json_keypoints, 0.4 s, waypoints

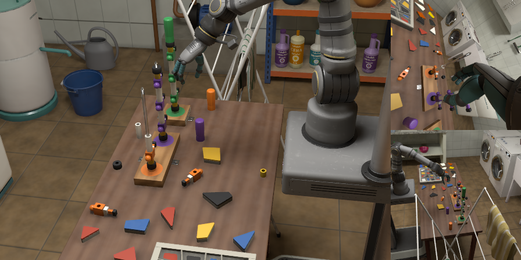R 460 -75 295, 10 -13 -99, 77 63 0, 37, tips 13 15 104, 20 64 105, 6 64 105. Base. Camera 158 1237 1069, 18 -79 -58, -98 -19 -4
{"arm": {"points": [447.9, -59.4, 413.4, 438.4, -93.3, 295.2, 482.3, -57.3, 295.0], "thumb": [12.7, 14.7, 104.4], "index": [19.7, 64.2, 105.4], "middle": [5.6, 63.9, 104.9]}, "base": [0.0, 0.0, 0.000]}

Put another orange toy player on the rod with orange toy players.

{"arm": {"points": [429.0, -34.1, 366.8, 443.2, -71.3, 250.1, 465.5, -19.3, 250.0], "thumb": [12.8, 15.2, 104.5], "index": [19.7, 64.4, 105.4], "middle": [5.5, 64.0, 104.8]}, "base": [0.0, 0.1, 0.000]}
